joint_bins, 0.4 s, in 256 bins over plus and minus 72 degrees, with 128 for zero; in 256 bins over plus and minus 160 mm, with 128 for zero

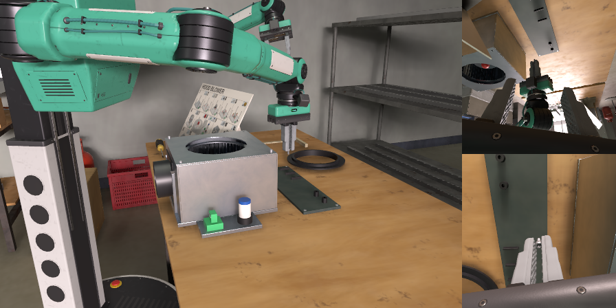R joints 86 9 -101 77 -92 78 124, 622 34 146, 0 -1 -100, -82 -57 0, 8. L joints 78 69 -62 101 115 -79 -60, 578 327 384, 15 -60 -79, 98 0 18, 56. Torso joints 709. Base. Camera 637 -953 439, -17 94 -30, 98 17 -3

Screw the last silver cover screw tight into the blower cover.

134 123 132 146 130 133 127 0 128 128 128 128 128 128 128 129 128 128 128 128
